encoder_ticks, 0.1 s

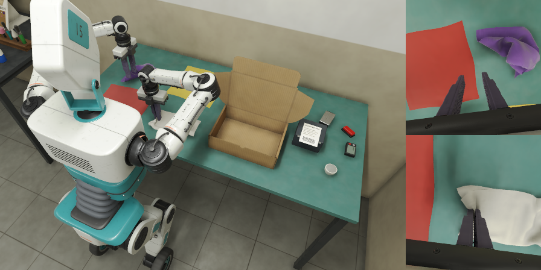R joints 103 11 -106 99 -80 78 -100, 404 -10 14, 1 -5 -100, 7 -100 5, 3. L joints 107 34 -100 78 104 -92 -46, 541 209 113, 0 0 -100, 100 1 0, 39. Torso joints 259. Base. Camera -360 -579 1018, 58 25 -77, 40 -91 1
3215,2179,845,3169,1135,2940,910,3,3261,2436,907,2934,3226,1001,1519,39,259,0,0,2048

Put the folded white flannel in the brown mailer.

3216,2180,845,3169,1136,2942,908,6,3261,2436,907,2934,3226,1001,1519,39,258,0,0,2048
